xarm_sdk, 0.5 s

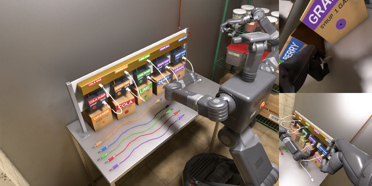R 342 -311 458, 21 42 -88, 79 47 41, 18, tips 17 24 106, 17 70 108, 6 44 74, -10 40 66, -21 39 59. L 539 -57 8, 16 17 -97, -98 -8 -18, 0, tips 18 -37 105, 19 -52 106, 7 -44 68, -10 -41 61, -21 -40 55. Base. Camera -332 967 1103, 61 -46 -64, -65 -76 -6
right.set_servo_cartesian([341.6, -310.7, 458.0, 155.2, -13.7, 127.0])
right.set_gripper_position(158)
right.move_thumb(16.7, 23.9, 105.9)
right.move_index(17.0, 69.9, 107.9)
right.move_middle(6.3, 43.6, 74.1)
right.move_ring(-9.9, 40.2, 65.7)
right.move_little(-21.2, 39.4, 59.3)
left.set_servo_cartesian([538.6, -57.1, 7.6, -169.6, 9.0, -83.6])
left.set_gripper_position(0)
left.move_thumb(17.5, -36.8, 104.9)
left.move_index(19.3, -51.9, 106.1)
left.move_middle(6.6, -43.7, 68.4)
left.move_ring(-10.1, -40.6, 60.6)
left.move_little(-21.3, -40.4, 54.6)
base.move(0.0, 0.0, 0.0)

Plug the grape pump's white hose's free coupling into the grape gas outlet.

right.set_servo_cartesian([341.6, -310.6, 458.1, 155.2, -13.6, 127.0])
right.set_gripper_position(162)
right.move_index(17.1, 70.6, 107.3)
right.move_middle(6.3, 43.7, 73.8)
right.move_ring(-10.0, 40.1, 65.3)
right.move_little(-21.6, 39.4, 58.6)
left.set_servo_cartesian([528.1, -60.8, 0.3, -173.9, -2.6, -73.4])
left.move_thumb(17.6, -42.0, 106.5)
left.move_index(19.3, -48.7, 107.5)
left.move_middle(6.6, -43.7, 74.0)
left.move_ring(-10.0, -40.3, 66.2)
left.move_little(-21.4, -39.3, 59.6)
base.move(0.0, 0.2, 0.0)
